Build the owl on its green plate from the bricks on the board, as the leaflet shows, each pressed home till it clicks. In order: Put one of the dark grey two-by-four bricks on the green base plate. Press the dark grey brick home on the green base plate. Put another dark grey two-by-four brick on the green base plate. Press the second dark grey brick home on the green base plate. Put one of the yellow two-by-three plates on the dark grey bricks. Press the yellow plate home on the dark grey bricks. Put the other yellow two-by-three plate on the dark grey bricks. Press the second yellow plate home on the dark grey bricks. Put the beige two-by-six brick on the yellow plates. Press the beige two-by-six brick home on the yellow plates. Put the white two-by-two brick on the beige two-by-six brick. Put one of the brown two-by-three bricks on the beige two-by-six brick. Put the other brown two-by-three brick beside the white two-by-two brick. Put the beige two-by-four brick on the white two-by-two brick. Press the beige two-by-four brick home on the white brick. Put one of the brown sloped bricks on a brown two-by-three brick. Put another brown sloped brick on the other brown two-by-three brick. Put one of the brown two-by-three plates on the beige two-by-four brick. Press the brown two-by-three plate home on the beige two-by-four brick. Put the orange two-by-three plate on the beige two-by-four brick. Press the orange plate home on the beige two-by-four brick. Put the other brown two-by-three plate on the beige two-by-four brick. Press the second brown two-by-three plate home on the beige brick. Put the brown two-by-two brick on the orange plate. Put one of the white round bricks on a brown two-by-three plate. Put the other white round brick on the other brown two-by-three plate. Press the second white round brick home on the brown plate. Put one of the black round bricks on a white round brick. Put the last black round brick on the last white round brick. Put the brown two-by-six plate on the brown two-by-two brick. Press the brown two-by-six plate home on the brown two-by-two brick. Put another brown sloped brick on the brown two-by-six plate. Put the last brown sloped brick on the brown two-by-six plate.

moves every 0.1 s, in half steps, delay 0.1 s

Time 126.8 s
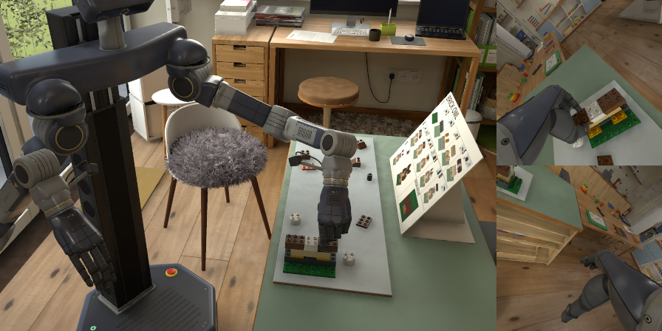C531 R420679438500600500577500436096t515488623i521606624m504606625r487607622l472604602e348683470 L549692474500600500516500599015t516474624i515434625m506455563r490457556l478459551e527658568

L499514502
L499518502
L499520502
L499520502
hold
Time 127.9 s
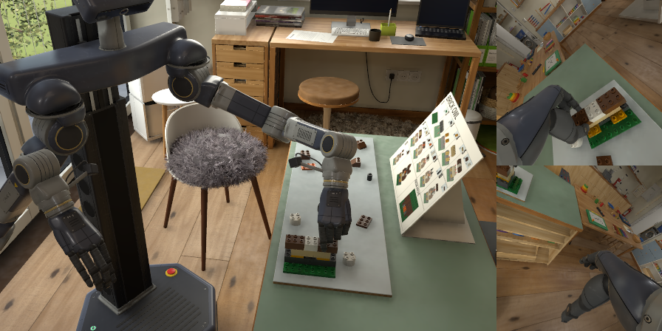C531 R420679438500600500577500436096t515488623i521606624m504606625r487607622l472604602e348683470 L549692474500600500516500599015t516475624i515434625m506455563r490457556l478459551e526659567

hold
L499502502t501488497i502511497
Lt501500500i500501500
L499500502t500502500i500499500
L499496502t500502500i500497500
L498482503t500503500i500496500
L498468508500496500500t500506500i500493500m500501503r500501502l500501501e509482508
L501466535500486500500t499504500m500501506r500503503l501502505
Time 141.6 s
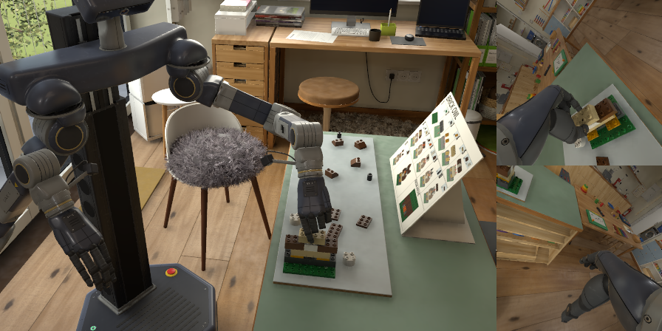C531 R420679438500600500577500436096t515488623i521606624m504606625r487607622l472604602e348683470 L541687475519598497510501599016t513475624i516434625m507455562r490457556l478458551e527659574

hold
hold
L497514501t506481495i502515496
L497516501
L497520501
L499522502
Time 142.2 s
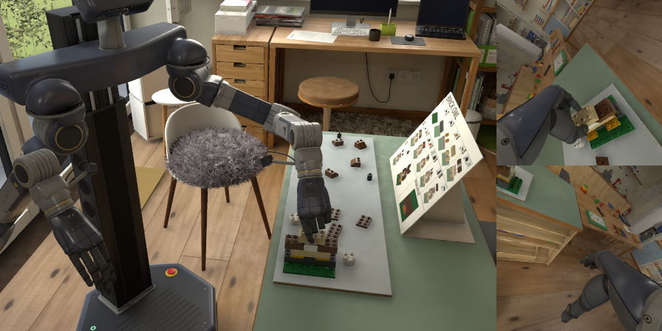C531 R420679438500600500577500436096t515488623i521606624m504606625r487607622l472604602e348683470 L541687475520598498510500599015t513475624i515434625m507455562r490457556l478458551e527659574

L499518502t503482495i503516495
L497514501
hold
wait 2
L498512503t502490498i501508498
Lt500501500i500501500
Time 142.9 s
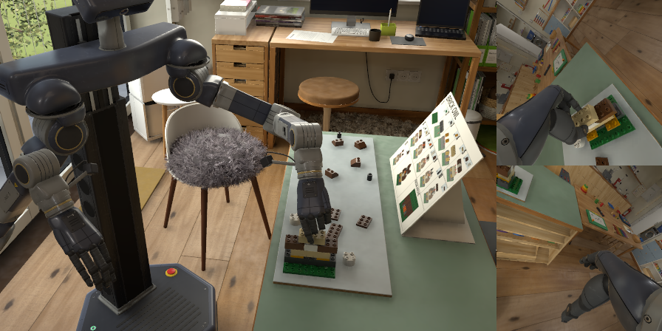C531 R420679438500600500577500436096t515488623i521606624m504606625r487607622l472604602e348683470 L541687474520598498510500599016t513476624i515435625m507455562r490457556l478458551e527660574

Lt500502500i500499500
L499504502t500503500i500498500
L499484502t500503500i500497500
L499468502t500503500i500497500
L499464497t501502500i500496500m500501503r500501502l500501501
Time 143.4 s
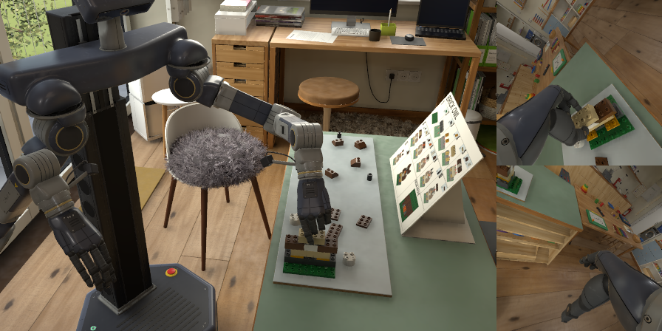C531 R420679438500600500577500436096t515488623i521606624m504606625r487607622l472604602e348683470 L541686474519598498510500599021t512480624i515431625m507455562r490457556l478458551e527660574

L504470489t502501500i500496500m500501506r500500504l500500503
L513484473r500501505l500501504e504476472
L518498464m500500506r500501503e502478464
L512508475i500499501m500500506r500503504l501502505
L504514493r500502504l501502503
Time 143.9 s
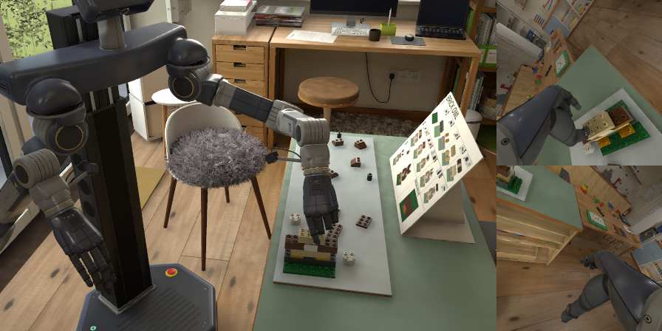C531 R420679437500600500577500436096t515488623i521606624m504606625r487607622l472604602e348683470 L544682468519598499510499599024t514481624i515427625m507456570r490458561l478460555e528654568

L501516503l501501503
L500518504r500500502
L500524504t501500501r500500502l500500501
L501532503
L503540502t504500501
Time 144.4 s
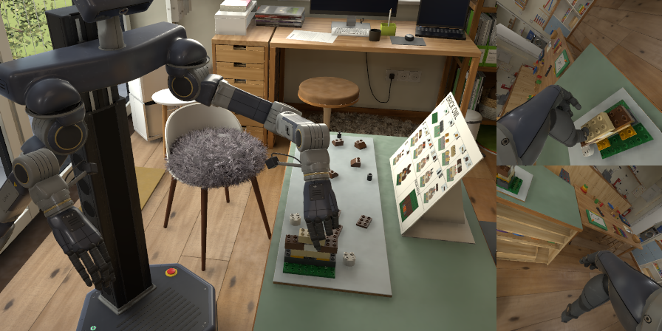C531 R420679438500600500577500436096t515488623i521606624m504606625r487607622l472604602e348683470 L544684468520598498511500599025t512481624i515426626m507456573r490460566l479461559e528655567

L505546503
L507546504t506499501
L509544505t508498502
L509534505t509498502
L506524506t509498502
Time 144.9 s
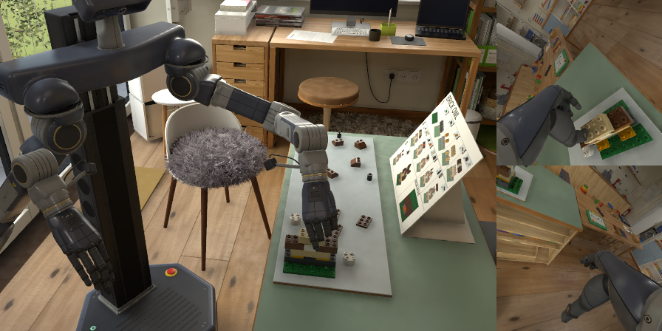C531 R419679438500600500577500436096t515488623i521606624m504606625r487607622l472604602e348683470 L543685467521598499510499599025t511481624i515426626m507456573r490460566l479461559e528655566

L504510505t509498501
L502496505t509499501
L497486505t508499500
L491478504t506500500
L479478504t499501500e503492506
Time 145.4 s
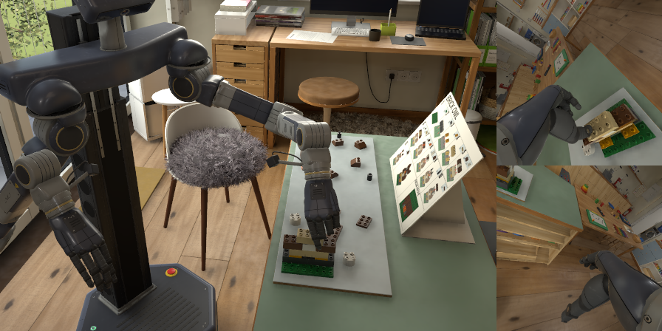C531 R421679437500600500577500436096t515488623i521606624m504606625r487607622l472604602e348683470 L544683468519598499510499599023t521479625i515426626m507456573r490460566l479461559e528655567

L469488506t495501500e503494506
L467500506t494501499m499500501
L469508506
L482514504
L494516503
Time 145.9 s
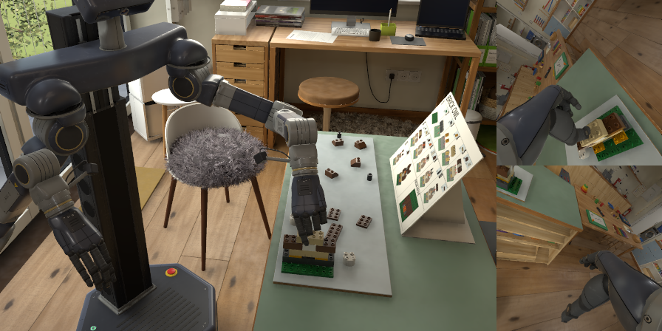C531 R420679438500600500577500436096t515488623i521606624m504606625r487607622l472604602e348683470 L536682468519598498510500599024t515480624i515426626m506456574r490460566l479461559e528655568

L499516502
L499518502
L499524502
L502532501
L506538501
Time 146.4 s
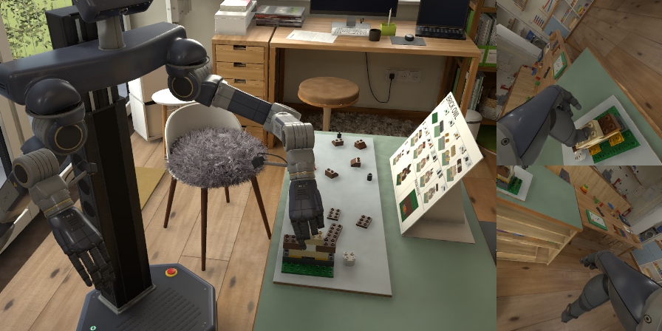C531 R420679438500600500577500436096t515488623i521606624m504606625r487607622l472604602e348683470 L535685468519598498510500599025t514481624i515426626m506456574r490460566l479461559e527657569

L508544502t502499501
L508546502
L510544503t504498502
L511534504t505497502
L509522505
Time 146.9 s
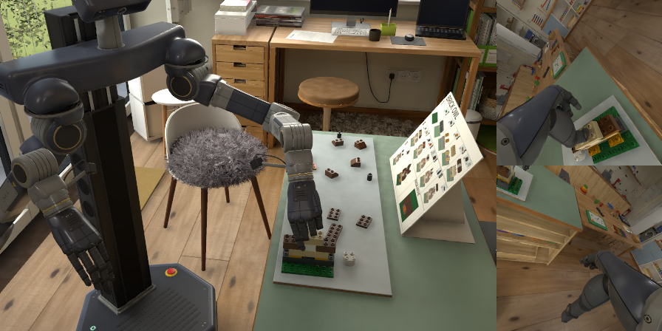C531 R419679438500600500577500436096t515488623i521606624m504606625r487607622l472604602e348683470 L535685468520598500510498599026t512482624i515426626m506456574r490460566l479461559e527657567

L509508505t506497502
L507492504t505497501
L503472504e506486506
L498456503
L496468503t498501499
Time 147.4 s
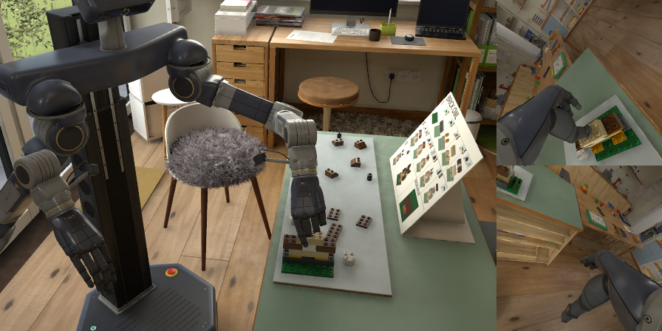C531 R421679437500600500577500436096t515488623i521606624m504606625r487607622l472604602e348683470 L536681468519598499510499599023t518479626i515426626m506456574r490460566l479461559e528655568

L497488501
L499496502t498502499
L501498503
Lt499501500
Lt499500500
hold
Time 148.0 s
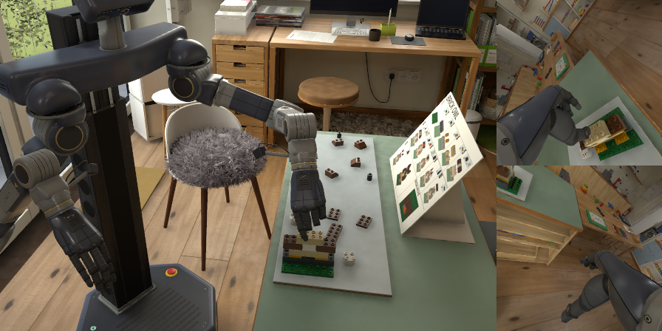C531 R420679438500600500577500436096t515488623i521606624m504606625r487607622l472604602e348683470 L536678468519598498510500599025t515481624i515426626m506456574r490460566l479461559e529653568

hold
L500484504t500501500i500499500
L503470511500498500500
L513474535500490500500
L525488562500482500500
L537498589499474502500e505510574
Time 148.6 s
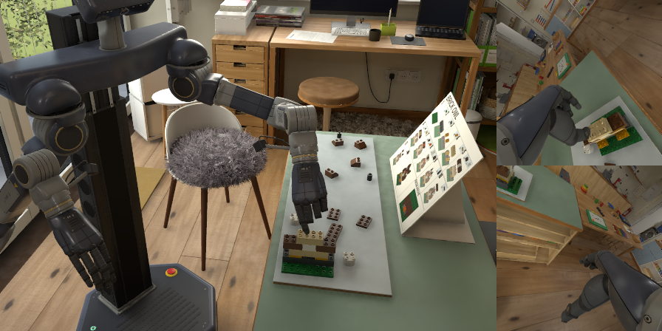C531 R420679437500600500577500436096t515488623i521606624m504606625r487607622l472604602e348683470 L537674472519598499507500600026t515481624i515425626m506456574r490460566l479461559e530652570

L543502607500468504500
L547506613500462504500
L548506611500458504500
L548506611500456504500e479518578
L548506611501454503500e476514576
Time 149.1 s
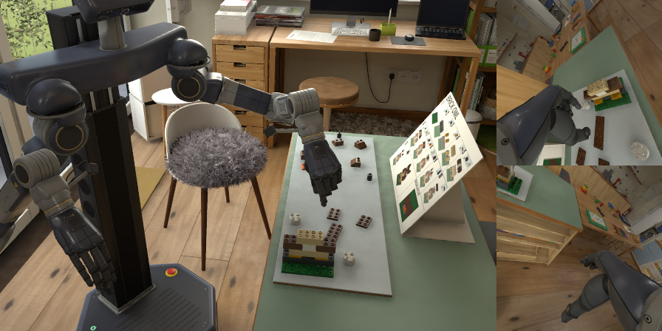C531 R420679438500600500577500436096t515488623i521606624m504606625r487607622l472604602e348683470 L549674500516599504475500597026t515482624i515425626m506456574r490460566l479461559e528657593

L548506611501452503500e473516569
L546508611498450503500e469518563
L547508613498448503500e468514558
L547508613498448503500
L548510611498446503500
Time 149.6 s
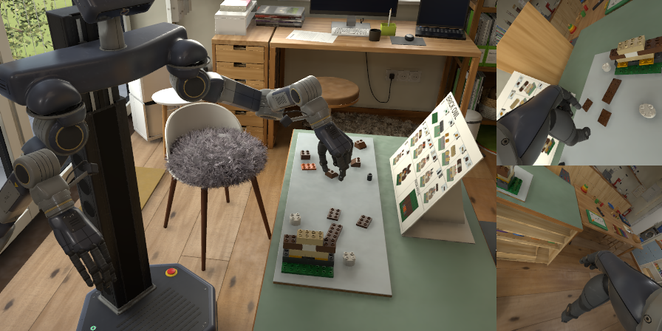C531 R420679438500600500577500436096t515488623i521606624m504606625r487607622l472604602e348683470 L563677531509599508433500574026t515482624i515425626m506456574r490460566l479461559e519662612

L546512611496446503500
L546516611497446501500e466512536
L546520611497448501500e468508533
L546522611497448501500e472510526
L546522611497448501500e476510519
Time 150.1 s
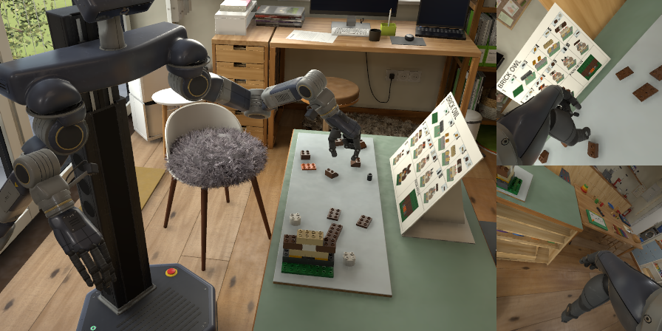C531 R420679438500600500577500436096t515488623i521606624m504606625r487607622l472604602e348683470 L576681562503600507405500532026t515482624i515425626m506456574r490460566l479461559e509667623

L546522611496450500500e480508516
L544522610496452500500e483506514
L544522610497454498500e488502509
L544522610498456499500e493498508
L543524611498458499500e499494506
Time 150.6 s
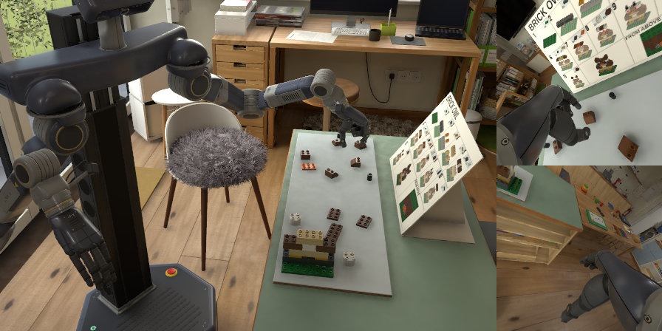C531 R420679438500600500577500436096t515488623i521606624m504606625r487607622l472604602e348683470 L589687593499600503401500484026t515482624i515425626m506456574r490460566l479461559e503669628

L544522610497460496500e503492504
L542522601497466496500e506490501
L535524589499474497500e509490500
L525522562501482498500e507494499
L514520533501490498500
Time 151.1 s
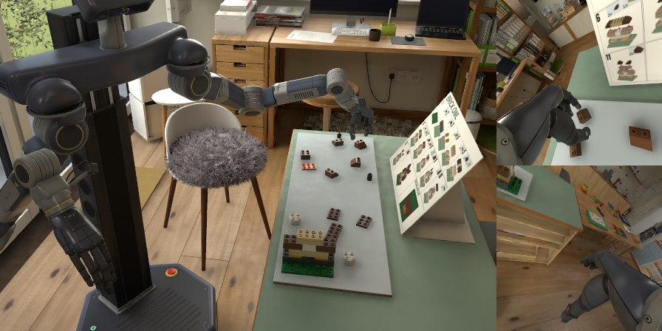C531 R420679438500600500577500436096t515488623i521606624m504606625r487607622l472604602e348683470 L600695622499600500413499451026t515482624i515425626m506456574r490460566l479461559e504666629

L505512512
hold
hold
hold
hold
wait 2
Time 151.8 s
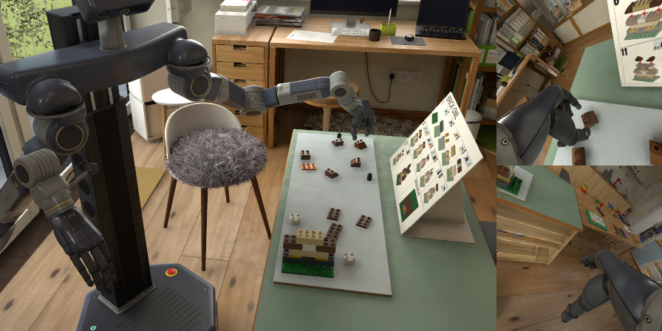C531 R420679438500600500577500436096t515488623i521606624m504606625r487607622l472604602e348683470 L602698626500600500415500448026t515482624i515425626m506456574r490460566l479461559e505667628

L497498496
hold
hold
hold
L500516500500498500500
L502534501
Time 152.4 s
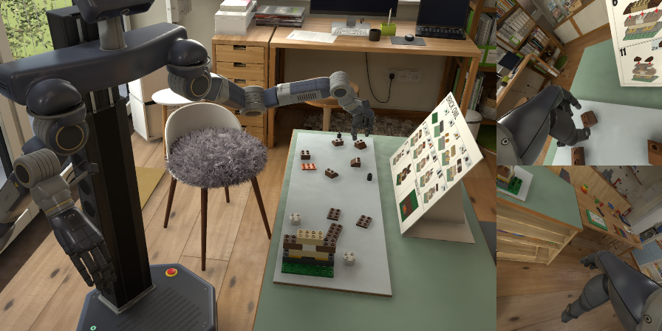C531 R420679438500600500577500436096t515488623i521606624m504606625r487607622l472604602e348683470 L602698626500600500415500448026t515482624i515425626m506456574r490460566l479461559e505667628

L503536499498498499500
L500528500
L497514501
hold
hold
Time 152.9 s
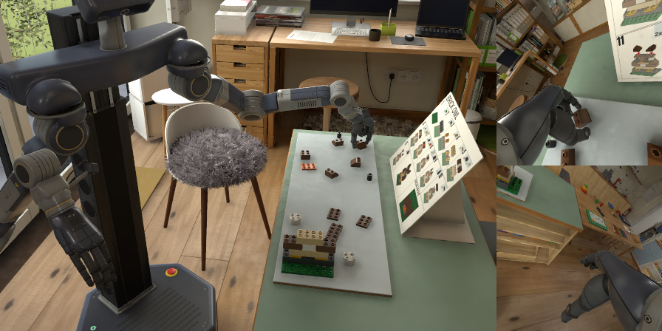C531 R420679438500600500577500436096t515488623i521606624m504606625r487607622l472604602e348683470 L603706626500600500416500446026t515482624i515425626m506456574r490460566l479461559e504670626

hold
Lt500495500i500506500
hold
Lt500495500i500507500
Lt500495500i500507500
Lt500496500i500507500
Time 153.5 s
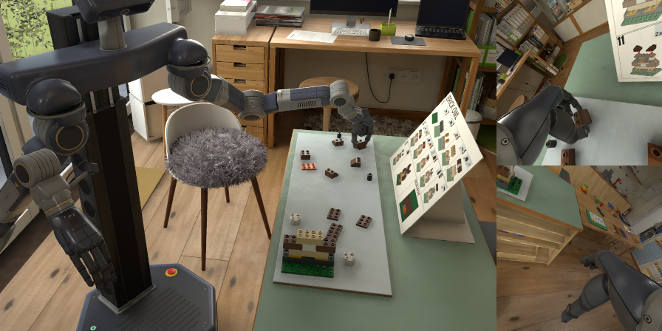C531 R420679438500600500577500436096t515488623i521606624m504606625r487607622l472604602e348683470 L603706626500600500416500446019t515477624i515431626m506456574r490460566l479461559e504670626

Lt500498499i500505498
Lt501491498i501510497m500500498r500499498l500500499
Lt501484496i502515495m501500497r500500497l501500497
L498496499t501481495i502516495r500500497
L498480499500502500500i502517495m500500497r500500497l501499497
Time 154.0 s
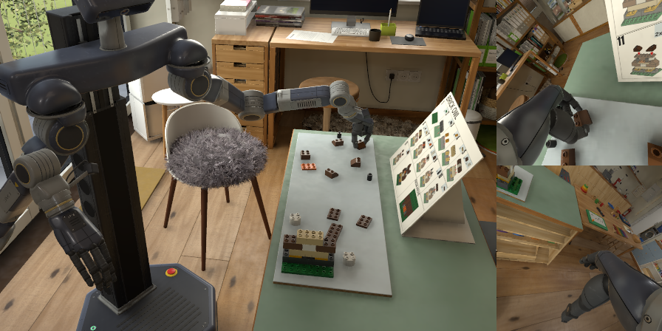C531 R420679438500600500577500436096t515488623i521606624m504606625r487607622l472604602e348683470 L603706626500600500416500446016t515476624i515434625m506456573r490460564l479461558e504670626

L496462495500504500500m500500497r500500497
L483454472500510500500m500500497r500500497l500500498e496490511
L470456447500520500500m500500497r500500497l500500498e489498512
L457466421500528500500e483512506
L449476403500534500500m500500497r500499497l500499498e481518501
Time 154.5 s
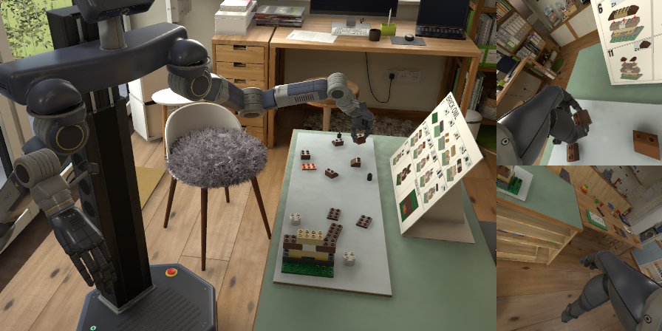C531 R420679438500600500577500436096t515488623i521606624m504606625r487607622l472604602e348683470 L600697620500600500411500454015t515475624i515434625m507456568r490460560l479461554e503668628

L446482396500540500500e483518497
L446484396499542502500m500500497l500499498e488516498
L444486395499546502500m500500497r499499499e494514494
L445486394499548502500e497510494
L445486394499550502500e502504492
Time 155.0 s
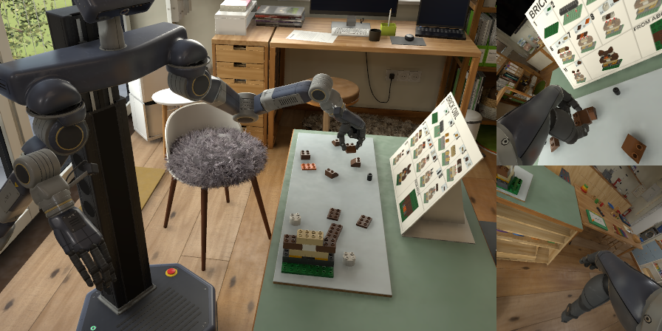C531 R420679438500600500577500436096t515488623i521606624m504606625r487607622l472604602e348683470 L585692591501600500400501490015t515475624i515434625m507456564r490459557l478459551e499673628

L445486394499552502500m500499500r500498499l500499500e508502491
L446486396499554502500e514500487
L446486396500554500500e520498484
L446484396500554500500e526494482
L446484396497554501500e532490476
